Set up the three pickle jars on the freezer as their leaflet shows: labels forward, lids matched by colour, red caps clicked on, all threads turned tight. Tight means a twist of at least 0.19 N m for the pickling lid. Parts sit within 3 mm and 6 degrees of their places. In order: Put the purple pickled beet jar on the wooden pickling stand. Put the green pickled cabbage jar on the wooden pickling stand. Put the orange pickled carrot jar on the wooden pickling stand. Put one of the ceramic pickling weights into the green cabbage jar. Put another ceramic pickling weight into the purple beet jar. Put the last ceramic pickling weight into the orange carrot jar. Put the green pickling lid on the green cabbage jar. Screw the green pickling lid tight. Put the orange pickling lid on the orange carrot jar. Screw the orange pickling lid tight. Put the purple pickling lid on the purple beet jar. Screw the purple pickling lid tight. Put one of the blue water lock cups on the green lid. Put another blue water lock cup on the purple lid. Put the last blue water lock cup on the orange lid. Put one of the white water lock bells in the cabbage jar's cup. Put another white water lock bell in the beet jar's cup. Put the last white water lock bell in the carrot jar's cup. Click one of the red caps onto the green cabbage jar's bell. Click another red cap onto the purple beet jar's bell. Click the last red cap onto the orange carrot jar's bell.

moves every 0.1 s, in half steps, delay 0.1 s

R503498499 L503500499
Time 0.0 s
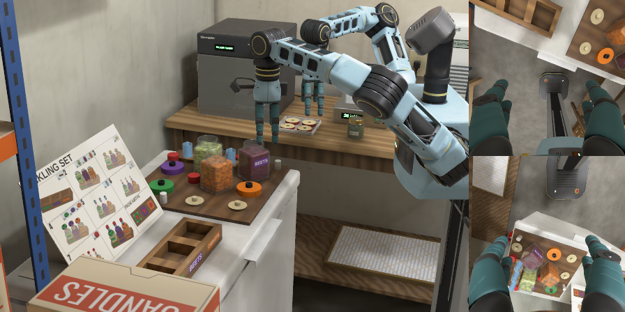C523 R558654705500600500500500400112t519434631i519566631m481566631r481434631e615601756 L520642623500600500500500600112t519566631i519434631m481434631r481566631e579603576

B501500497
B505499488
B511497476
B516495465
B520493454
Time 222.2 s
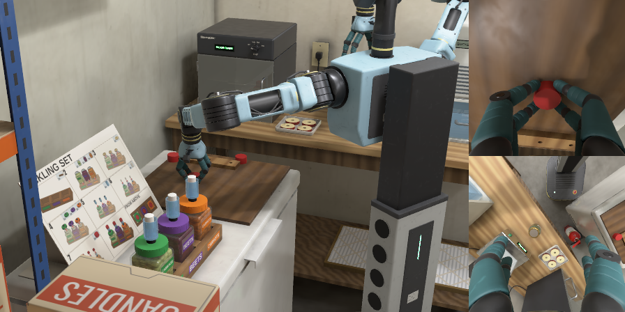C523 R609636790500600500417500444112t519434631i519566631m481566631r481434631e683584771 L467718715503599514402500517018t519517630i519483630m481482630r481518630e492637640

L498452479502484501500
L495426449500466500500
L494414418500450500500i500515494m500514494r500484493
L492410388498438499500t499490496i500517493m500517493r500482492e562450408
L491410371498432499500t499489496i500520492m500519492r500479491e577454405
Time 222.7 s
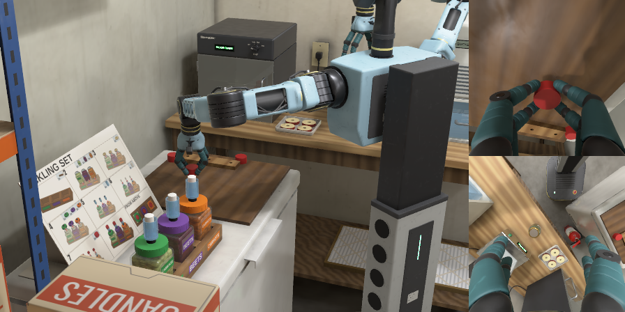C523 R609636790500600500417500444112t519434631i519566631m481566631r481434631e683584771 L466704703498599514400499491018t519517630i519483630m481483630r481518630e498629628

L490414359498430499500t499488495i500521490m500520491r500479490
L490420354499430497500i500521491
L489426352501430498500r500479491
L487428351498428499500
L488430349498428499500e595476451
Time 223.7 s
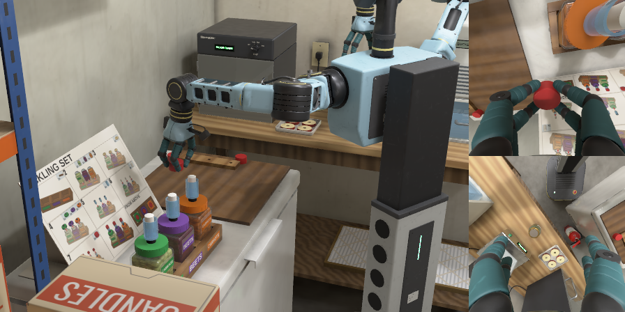C523 R609636789500600500417500444112t519434631i519566631m481566631r481434631e683584771 L459672636487599506463500407017t519516629i519483630m481483630r481518630e536617604

L485450341498428499500e535482496
L486454339498428499500e521488498
L486458339498428499500
L485462337497428501500
L485466337497428501500
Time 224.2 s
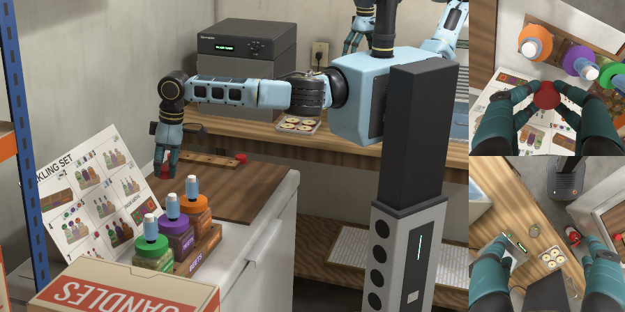C523 R609636789500600500417500444112t519434631i519566631m481566631r481434631e683584771 L456664605487599499509501400017t519516629i519483630m481483630r481518630e540614604

L485472337497430501500
L487480342497438501500
L487492351497452501500
L491504381496470500500
L496516414
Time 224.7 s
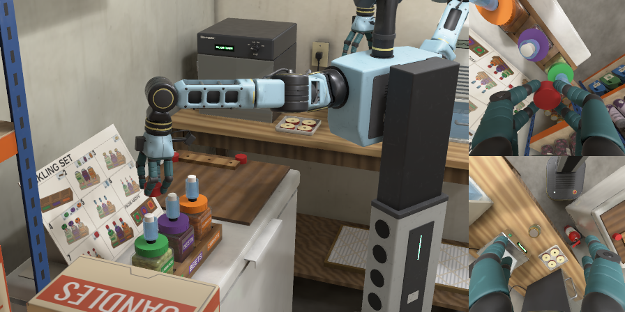C523 R609636789500600500417500444112t519434631i519566631m481566631r481434631e683584772 L453661572488599495549501413017t519516629i519483630m481483630r481518630e529614607

L498514451
hold
Lt500492497i500517493m500517493r500483493
Lt500494499i500514495m500514495r500486495
hold
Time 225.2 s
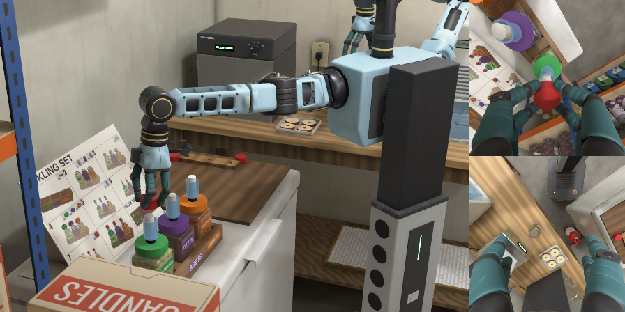C523 R609636789500600500417500444112t519434631i519566631m481566631r481434631e683584771 L453663567488599493550500413018t519517630i519483630m481483630r481518630e526615608

Lt499493498
L502508501m500513495
L502522501
L502532501501500503500e504520491
L502538501e507526490
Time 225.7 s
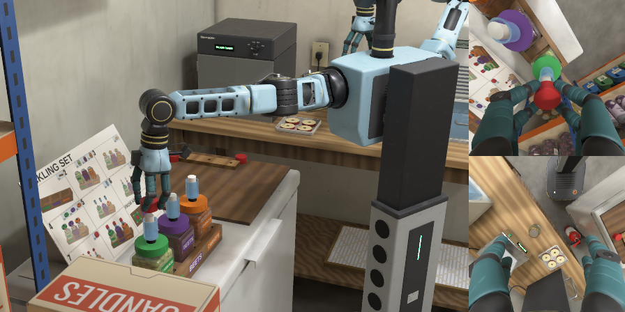C523 R609636789500600500417500444112t519434631i519566631m481566631r481434631e683584771 L452666567488599493550500413018t519517630i519483630m481483630r481518630e526617607

L502536501e506524492
L502534501500500500500e504518495
L501530503e501510498
L502526501
L504520502
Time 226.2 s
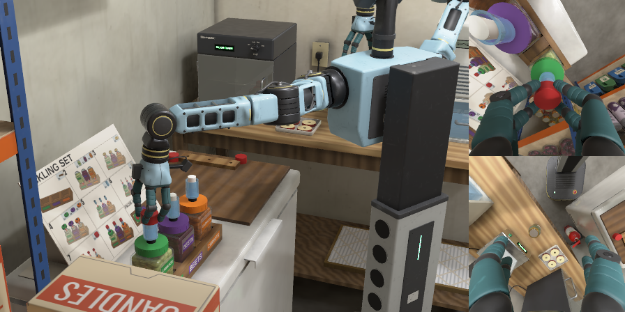C523 R609636789500600500417500444112t519434631i519566631m481566631r481434631e683584771 L452673567488599493550500413017t519517630i519483630m481482630r481518630e527620606

L502524501t499492497i501516494m501516494r501483493
L500526500t499490496i501518492m501518492r501480491
Lt500488495i500521490m500520491r500479491
L496518498
L495508497
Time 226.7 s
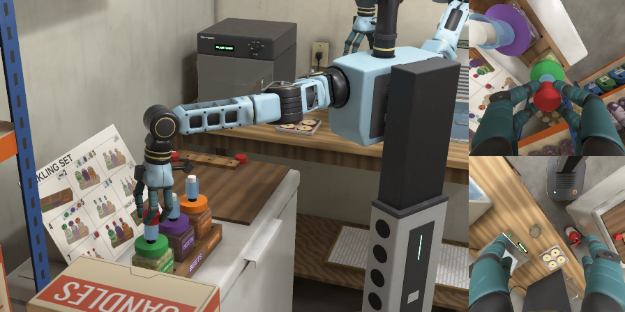C523 R610636790499600500417499444112t519434631i519566631m481566631r481434631e683584771 L453674568487599492550500413016t519516629i519484630m481483629r481518629e528621606

L495498497
L496488498
L498484499
hold
hold
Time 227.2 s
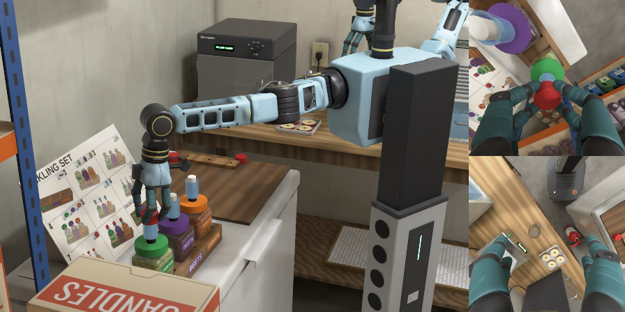C523 R609636789500600500417500444112t519434631i519566631m481566631r481434631e683584771 L452672567488599493550500413016t519516629i519484630m481483629r481518630e527620606

hold
Lt499491497i500517493m500516494r500482493
Lt499493498i500513495m500513496r500486495
hold
L502504501
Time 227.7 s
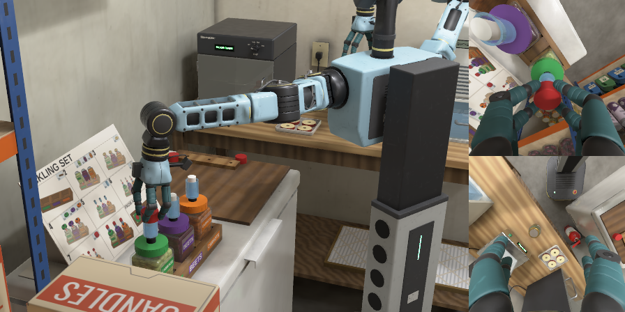C523 R609636789500600500417500444112t519434631i519566631m481566631r481434631e683584771 L452672567488599493550500413017t519516630i519483630m481482630r481518630e527619606

L502510501
L502512501
L502510501t499495498i500510496m500510496r500489496
Lt500498500i500504499m500504499r500496499
Lt500501500i500499500m500499500r500501500
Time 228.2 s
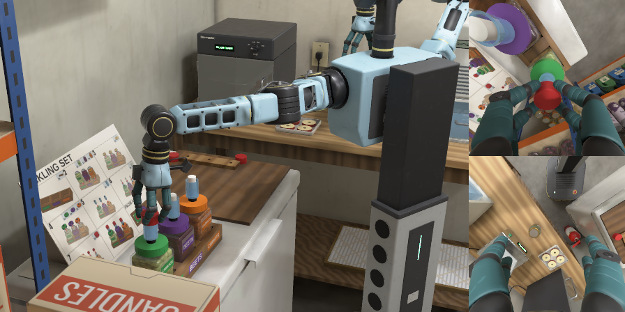C523 R609636789500600500417500444112t519434631i519566631m481566631r481434631e683584771 L453673567488599493550500413018t519517630i519483630m481482630r481519630e527620606

Lt500503500i500497500m500497500r500503500
Lt500505500i500495500m500495500r500505500
L501502498t500510501i500489501m500490501r500510501
Lt499511501m500490501r500509501
Lt499506501i500494501m500494501r500505501
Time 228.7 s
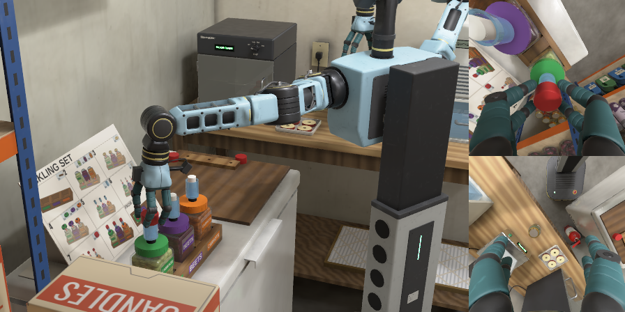C523 R609636789500600500417500444112t519434631i519566631m481566631r481434631e683584771 L452674567488599493550500413040t519529631i519473631m481472631r481529631e527620606

Lm500498500
Li500499500
hold
hold
L502480501
L502458505500502500500
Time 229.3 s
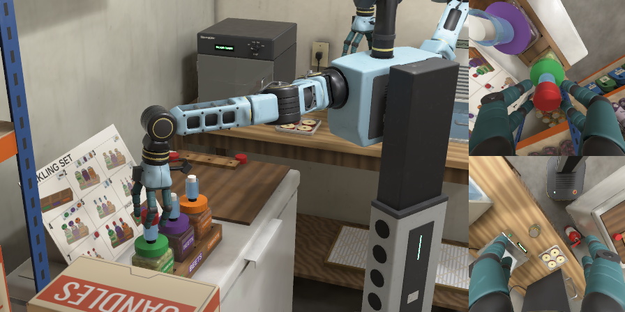C523 R609636789500600500417500444112t519434631i519566631m481566631r481434631e683584771 L452673567488599493550500413042t518529631i519471631m481471631r481529631e527620606

L502442521500512500500
L502438543501524498500t500501500i500499500m500499500r500501500
L503452583501538498500
L506470622501552498500e543486487
L509490647502560496500
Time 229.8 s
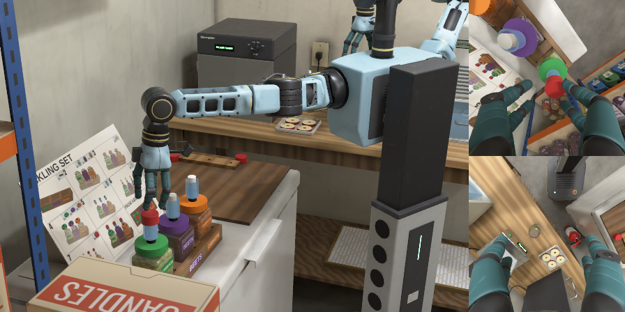C523 R609636789500600500417500444112t519434631i519566631m481566631r481434631e683584771 L452663576488599495536499407043t518530631i519471631m481471631r481530631e532614606

L512504660502562496500
L518514662503564495500
L521522664503564495500
L525526661504564495500e504510495
L527530660503564497500e495514497
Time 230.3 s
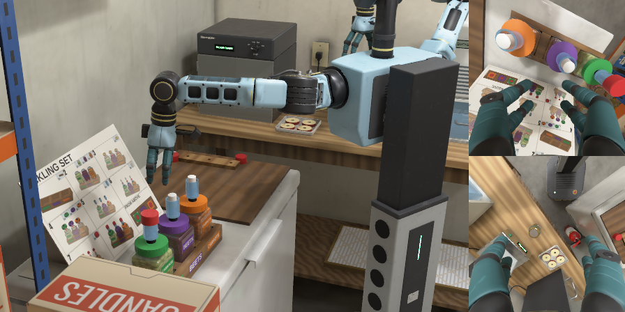C523 R609636789500600500417500444112t519434631i519566631m481566631r481434631e683584771 L455665610489599499491498400043t518530631i519470631m481470631r481530631e537614604

L530532659502566496500e482516501
L532536660502566496500
L534538659502564496500
L537538658502564496500
L542538656500564496500
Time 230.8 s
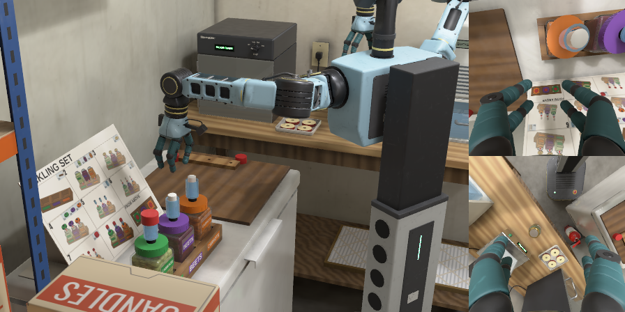C523 R609636789500600500417500444112t519434631i519566631m481566631r481434631e683583771 L461672643492600503446499416043t518530631i519470631m481470631r481530631e531616605

L545540655500566496500e431520525
L547542656500566496500e421526534
L548542654499564497500e410530547
L550544653499564497500
L553544652501564498500
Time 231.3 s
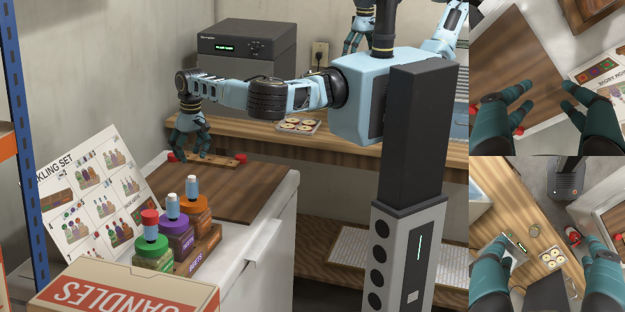C523 R609636789500600500417500444112t519434631i519566631m481566631r481434631e683583771 L471682680497600503411499454043t518530631i519470631m481470631r481530631e514621614

L557544649501564498500
L559546648500564500500
L562546648498564499500
L565548647498564499500
L567548646500564500500
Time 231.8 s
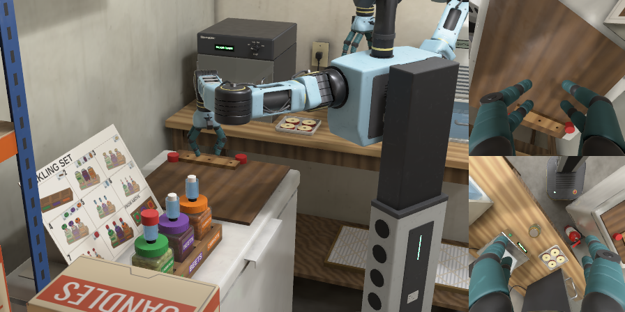C523 R609636790500600500417500444112t519434631i519566631m481566631r481434631e683583771 L481691708500600502400500495043t518530631i519470631m481470631r481530631e494632635

L570548645500564500500
L573550642499564502500e465566647
L575552638499562502500
L576552632499554502500
L573552619501542503500
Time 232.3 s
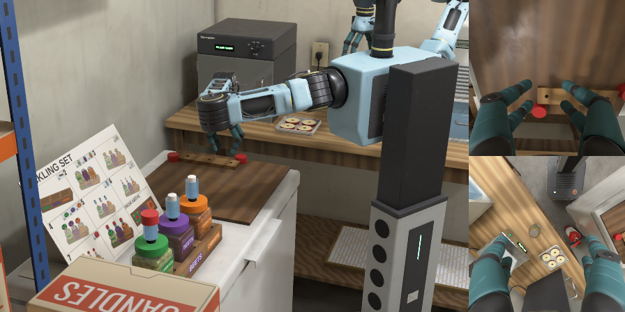C523 R609636790500600500417500444112t519434631i519566631m481566631r481434631e683584771 L497703741501600499410501544043t518530631i519470631m481470631r481530631e487646665

L561550592501526503500
L543542564
L526528534
hold
hold
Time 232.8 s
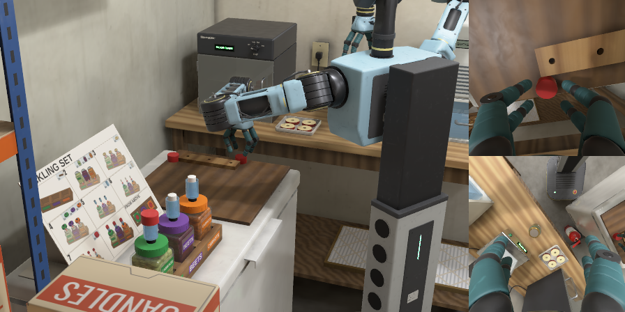C523 R609636790500600500417500444112t519434631i519566631m481566631r481434631e684584771 L505711755500600499416501554043t518530631i519470631m481470631r481530631e489652680

hold
hold
L500512500
L499524497503500499500
L499532497
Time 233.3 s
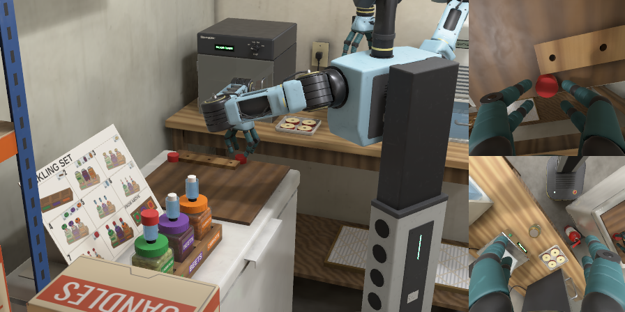C523 R609636790500600500417500444112t519434631i519566631m481566631r481434631e683584771 L505713755500600500416500554043t518530631i519470631m481470631r481530631e489653680

L499534497
L501524498
hold
hold
Lt500494500i500506500m500506500r500494500
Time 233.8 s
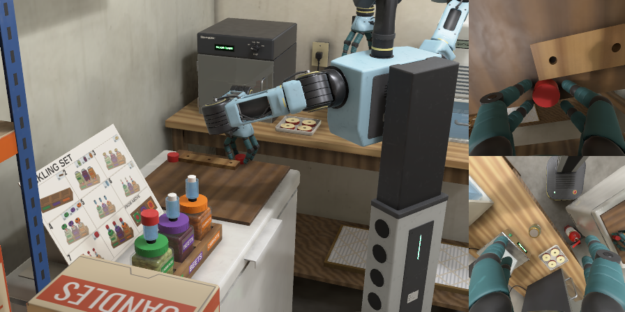C523 R609636790500600500417500444112t519434631i519566631m481566631r481434631e683584771 L505718755500600501415500553043t518530631i519470631m481470631r481530631e490654680

Lt500488500i500512500m500512500r500488500
Lt500488500i500512500m500512500r500488500
Lt500492500r500491500
Lt500496499i500507498m500506498r500494498
Lt500492497i500514495m500513495r500487495
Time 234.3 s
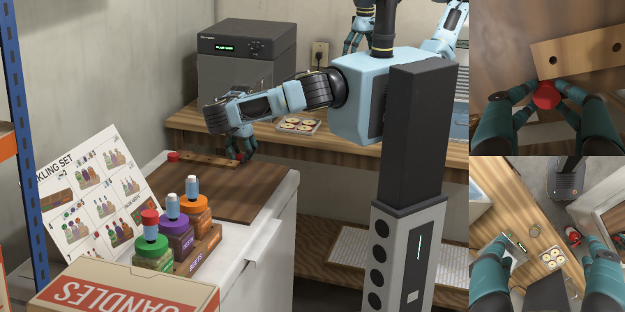C523 R609636790500600500417500444112t519434631i519566631m481566631r481434631e683584771 L505718755500600501415500553024t518519632i519480632m481480632r481519632e490654680

Lt500490495i500517493m500516493r500485493
Lr500487494
Lm500513495r500489496
hold
Lr500490497
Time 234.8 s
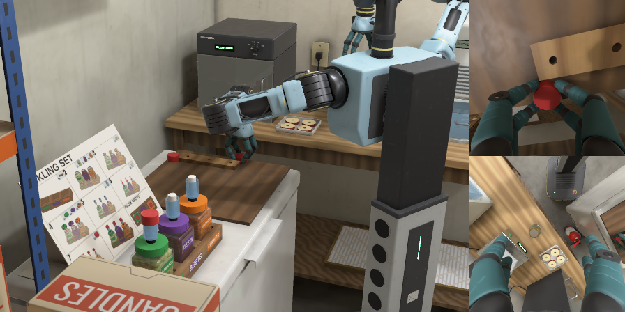C523 R609636790500600500417500444112t519434631i519566631m481566631r481434631e683584771 L505718755500600501415500553020t519518630i519482630m481483630r481516629e490654680

hold
hold
L501480498
L497460492
L484442473
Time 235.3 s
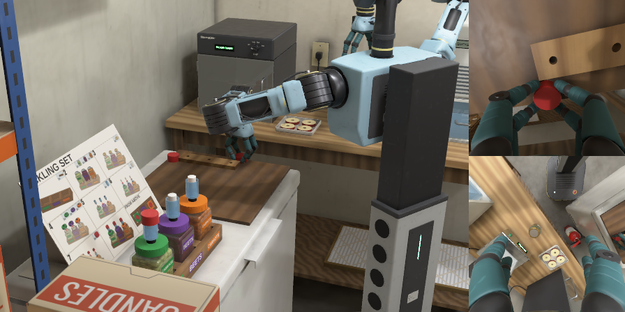C523 R609636790500600500417500444112t519434631i519566631m481566631r481434631e683584771 L505715755500600501416500553019t519518630i519483630m481483630r481517630e489653679

L467434447
L450432417t499490497i500516494m500514495r500486495
L438432392t499488496i500518492m500517493r500483493
L432436376t499486495i500520491m500519492r500481492
L431440367
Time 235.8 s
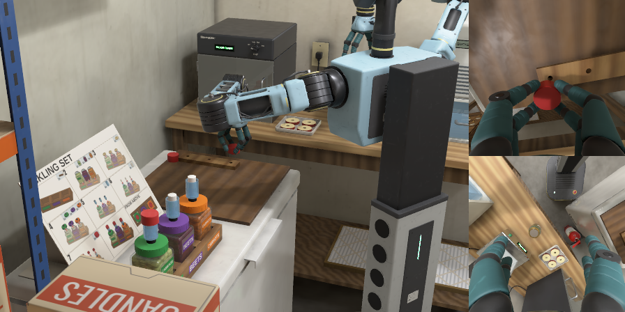C523 R609636790500600500417500444112t519434631i519566631m481566631r481434631e683584771 L496702740500600502415499553019t519518630i519483630m481484630r481517630e487645660

L433442363t499487495
L437444361
L442446359
L445448356
L449450353e574442391
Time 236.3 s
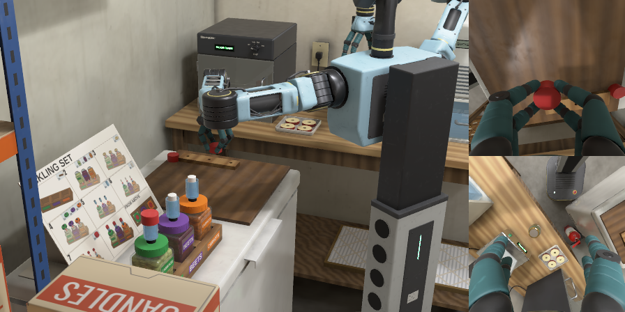C523 R609636790500600500417500444112t519434631i519566631m481566631r481434631e683584771 L482691711500600502416499554019t519518630i519483630m481484630r481516630e495631632

L452450352
L454452351
L457452350
L461452350
L465454347e587478445
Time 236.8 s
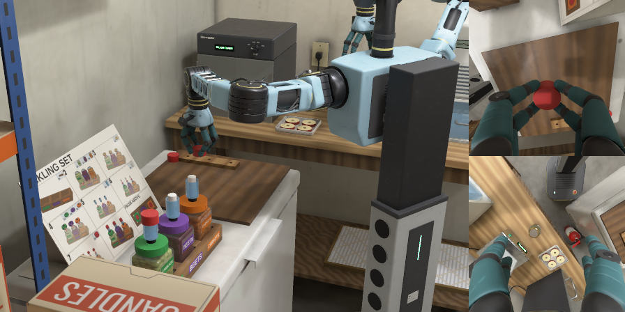C523 R609636789500600500417500444112t519434631i519566631m481566631r481434631e683583771 L472680680500600502416499554019t519518630i519483630m481484630r481516630e514621613

L467456346e583484454
L470456345e577488463
L475456343e569492470
L478458342e559496477
L483460342e550494483
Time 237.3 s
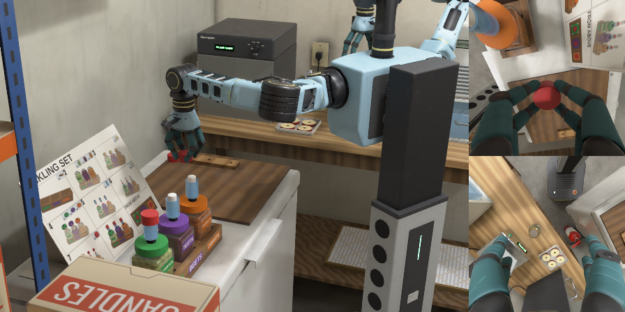C523 R609636789500600500417500444112t519434631i519566631m481566631r481434631e683584771 L464670644500600502416499554019t519518630i519483630m481484630r481516630e530618605

L485462341e543496487
L491464339e533496491
L494468341e525496494
L499474345e517496497
L504480357e510498498
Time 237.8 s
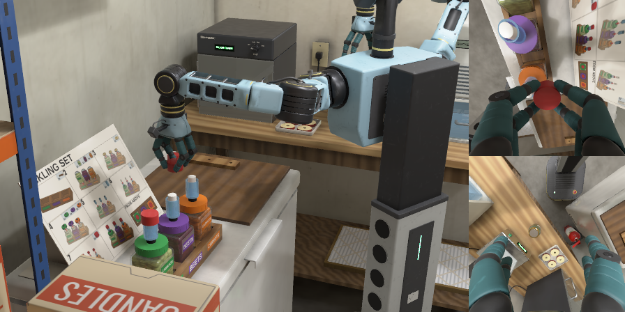C523 R609636789500600500417500444112t519434631i519566631m481566631r481434631e683584771 L462663611501600502416499554019t519518630i519483630m481484630r481516630e537618603

L507492384i501520491m501519492r501482492
L508504416
L506508450i501520491m501519492r501482492
Li501521491m501519492r501482492
Lt499490497i501517493m501515494r501485494
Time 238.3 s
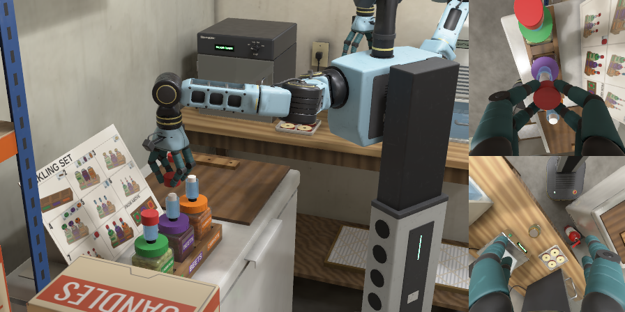C523 R609636789500600500417500444112t519434631i519566631m481566631r481434631e683584771 L463663594501600501416500554019t519518630i519483630m481484630r481516630e538618603

Lt499492498i501514495m501512496r501489496
Li501514495m501512496r501489496
Lt499491497i501514495m501512496r501488496
L503506499i502514495m502512496r502488496
L502518496497498501500i502514494m502512495r502488495
L502530496i502514494m502512495r502488495
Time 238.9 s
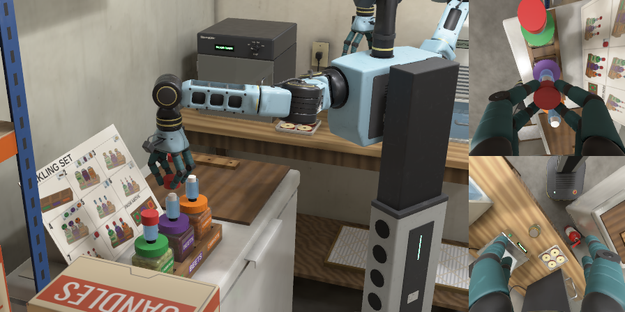C523 R609636789500600500417500444112t519434631i519566631m481566631r481434631e683583771 L463664593500600501415500553019t519518630i519482630m481483630r481517630e538618603

L502536496i502514494m502512495r502488495
L503534499i502514494m502512495r502488495
L503532499i502514495m502512496r502488496
L504528502i502514495m502512496r502488496
L502524501i502514495m502512496r502488496
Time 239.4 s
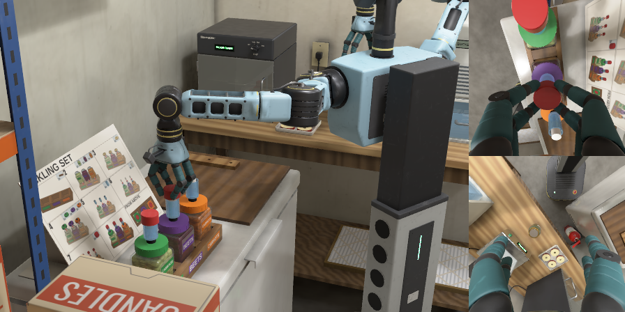C523 R609636789500600500417500444112t519434631i519566631m481566631r481434631e683583771 L463671593500600500415500553019t519518630i519482630m481483630r481517630e538620602

L502522501i502514495m502512495r502488496
L502520501i502514494m502512495r502488495
L502522501t499490496i502516493m502514494r502486494
Lt499488496i502518493m502516494r502484494
L501514498t500487496i500520492m500520492r500481492
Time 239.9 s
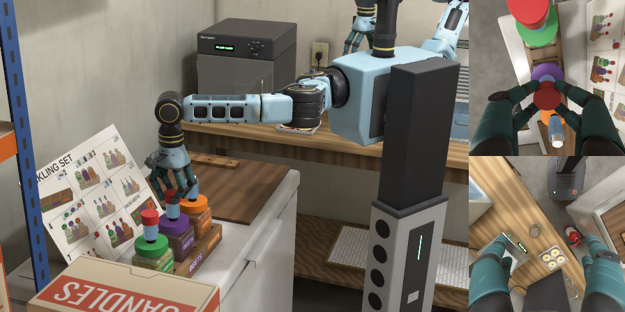C523 R609636790500600500417499444112t519434631i519566631m481566631r481434631e683583772 L463674593499600499415500553019t519518629i519483629m481484629r481516629e539621602

L499504497
L499494497
L500484500e502500501
L500482500500500500500
L502484501t499490496i500517493m500516493r500484494
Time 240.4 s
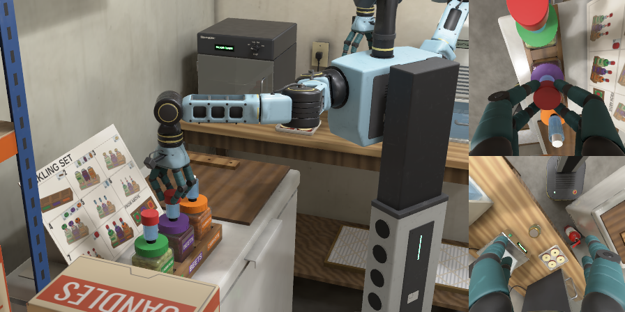C523 R609636789500600500417500444112t519434631i519566631m481566631r481434631e683584771 L463673593500600500415500553018t520517630i519483630m481484630r481516629e539621602

Lt499492497i500514495m500512495r500488495
hold
hold
hold
L502504501
L504510502
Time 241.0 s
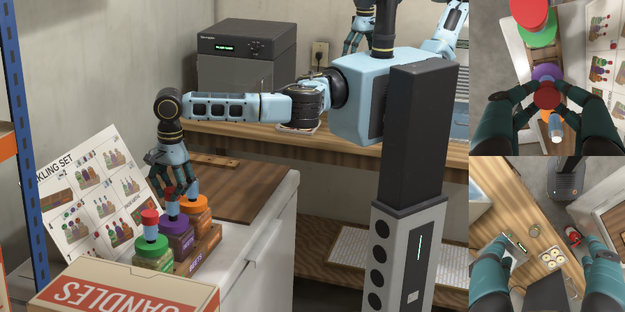C523 R609636789500600500417500444112t519434631i519566631m481566631r481434631e683584771 L463671593500600500415500553019t520518630i519482630m481484630r481517630e539621602

L504512502
L503510499t499494498i500511496m500510496r500490497
Lt500498499i500504499m500503499r500497499
Lt500501500i500499500m500499500r500501500
Lt500503500i500497500m500497500r500503500
